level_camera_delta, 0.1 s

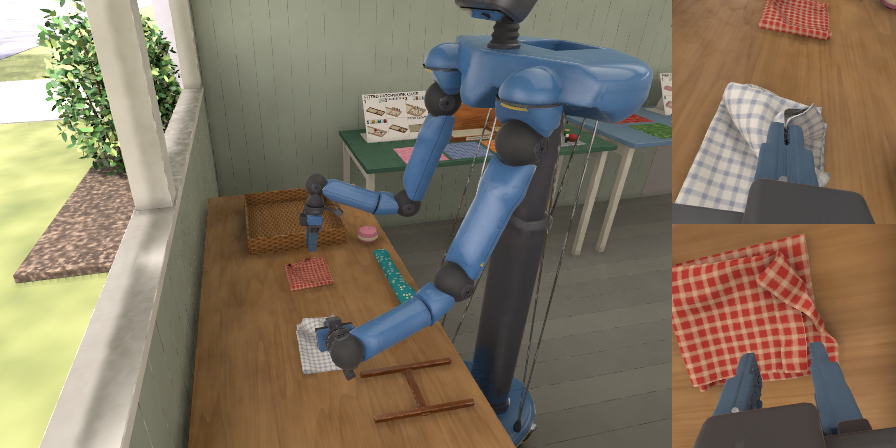R -103 838 1394, -12 99 -12, -22 9 97, 40. L -33 834 957, -20 44 88, 97 -1 23, 2. Base. Camera 929, -1 48 88, 100 2 0

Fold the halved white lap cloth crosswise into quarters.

L499501497502492497501 B500500500
